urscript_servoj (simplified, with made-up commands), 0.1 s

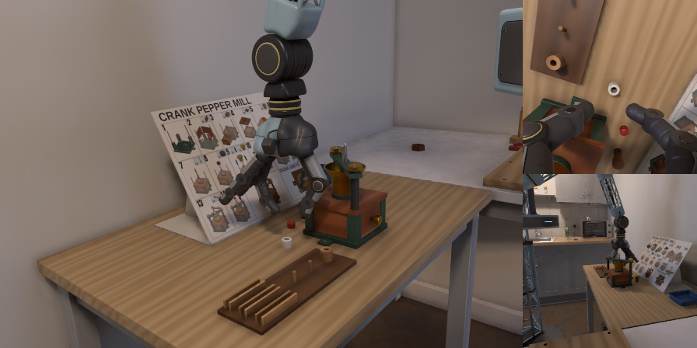R joints -40 53 3 106 -6 21 -16, 526 427 906, 0 0 -100, 44 90 0, 40, tips 0 -32 175, 30 125 157, 0 31 178, -30 122 159. Torso joints 693. Base. Camera -302 478 1212, 96 0 -28, -2 -100 -6
servoj([-0.7033, 0.9297, 0.0478, 1.8429, -0.1069, 0.3746, -0.2877])
rq_move(189)
set_thumb([0.000, -0.032, 0.175])
set_index([0.030, 0.125, 0.157])
set_middle([0.000, 0.031, 0.178])
set_ring([-0.030, 0.122, 0.159])
set_torso([0.693])
set_base([0.000, 0.000, 0.0000])

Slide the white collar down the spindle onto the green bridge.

servoj([-0.6789, 0.9778, 0.0922, 1.8139, -0.2212, 0.3632, -0.4431])
set_index([0.030, 0.124, 0.157])
set_ring([-0.030, 0.126, 0.156])
set_base([0.000, 0.000, -0.0002])
